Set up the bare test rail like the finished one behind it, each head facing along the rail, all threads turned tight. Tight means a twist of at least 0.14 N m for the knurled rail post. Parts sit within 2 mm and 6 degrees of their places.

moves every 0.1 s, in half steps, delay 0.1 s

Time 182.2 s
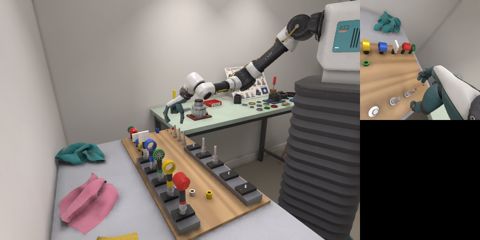C519 R490589497500600500408500540057t515510624i524583626m507583625r490541566l479539560e584545528

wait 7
R501496497
hold
hold
hold
hold
hold
hold
R502502499t500506500i500495500m500495500
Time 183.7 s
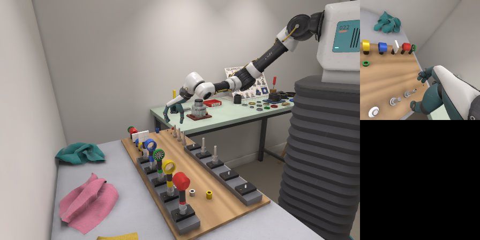C519 R490589497500600500408500540057t515510624i524583626m507583625r490541566l479539560e583545528

R502512499
R504526499i500495500m500495500
R503540497t500504500i500495500m500495500
R501550497t500504500i500494500m500495500
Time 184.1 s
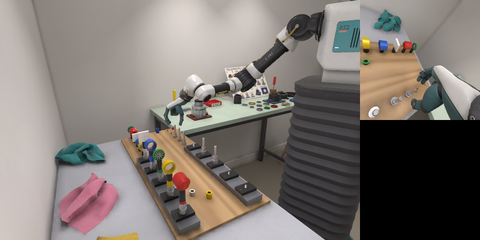C519 R490593497500600500409500540047t515516624i524578626m507578625r490541566l479539560e584546527

R502556499i500494500m500495500
R502554499t500504500i500494500m500495500
R504548499t500504500i500494500m500495500
R502532499t500504500i500494500m500495500
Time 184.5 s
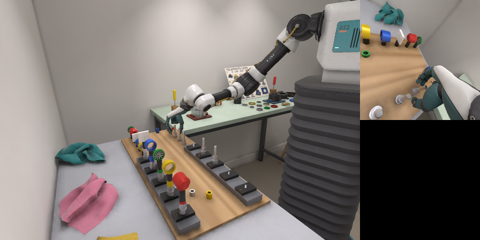C519 R490604497500600500408500540036t515520624i524570626m507572625r490541566l479539560e586550521

R502520499t500504500i500494500m500495500
Rt500504500i500494500m500495500
R502500499t500504500i500494500m500495500
R502496499t500504500i500494500m500495500
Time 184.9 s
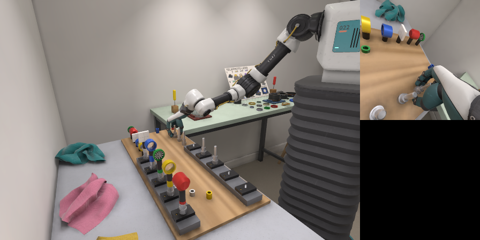C519 R490608497500600500408500540024t515525624i524563626m507566625r490541566l479539560e587552519

Rt500504500i500493500m500495500
Rt499505500i500497499m500495500
Rt499505500i499499499m500495500
Rt500501500i499496499m500499500
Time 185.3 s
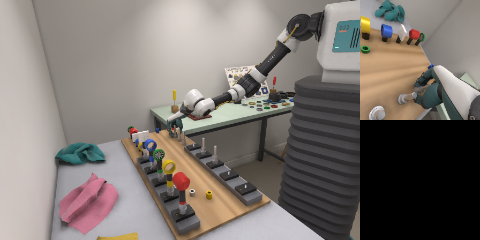C519 R489608497500600500408500540016t515529625i525559626m507561626r490541566l479539560e587552519

Rt501506498i499493498m499497498r500500499l500500499
Rt501510497i498490498m499495497r500500497l500500497
Rt501511497m499494497l501500497
Rt501511497i498491497r500500497
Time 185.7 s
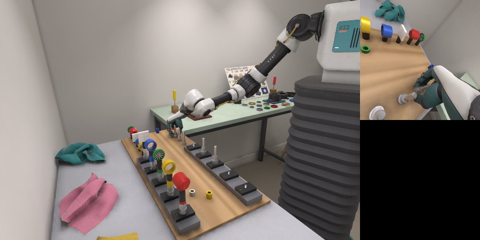C519 R490608497500600500408500540014t515530624i525558626m506561625r490541565l479539559e587552519

Rt501513496m500494497r500500497l501501498
Ri498491496m500493497l501500498
R504492499i498491497r500500497l500500498
R504482499r500500497l500500498
